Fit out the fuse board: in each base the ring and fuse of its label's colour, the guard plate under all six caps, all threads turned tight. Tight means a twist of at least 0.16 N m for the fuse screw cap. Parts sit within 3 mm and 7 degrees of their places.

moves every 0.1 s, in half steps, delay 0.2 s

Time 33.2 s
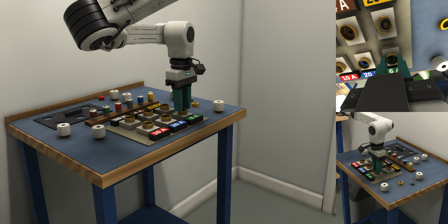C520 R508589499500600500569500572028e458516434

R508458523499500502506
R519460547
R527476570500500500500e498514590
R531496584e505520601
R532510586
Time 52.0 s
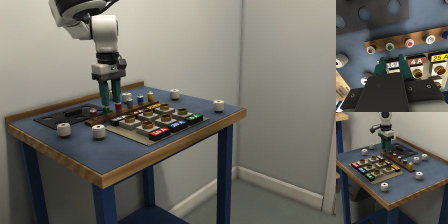C520 R450583503498600502569500572033e455499423

R498498499
hold
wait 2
R501500498
hold
hold
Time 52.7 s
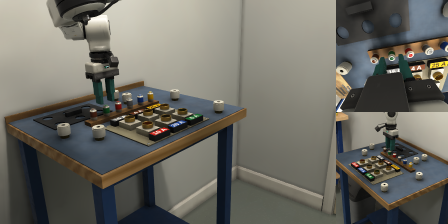C520 R446583507500600500569500572033e454500428

hold
R501516498
R501532498
R500536500
R500528500500500500481
R500514500
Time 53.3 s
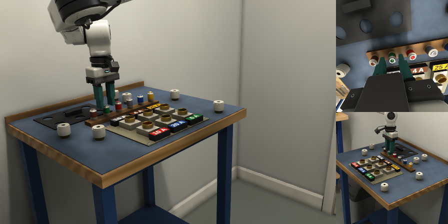C520 R446587506500600500569500573033e455502428

R500504500
hold
hold
hold
R502494501
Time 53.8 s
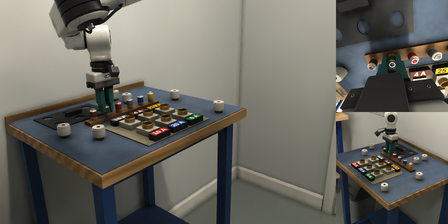C520 R446590506500600500569500573020e455505429

R503466499500500500493e494474494
R510438499500500500504e491458491
R553436495e496464482
R599454491e501480478
R624474487e502492485
R631488486e502508497
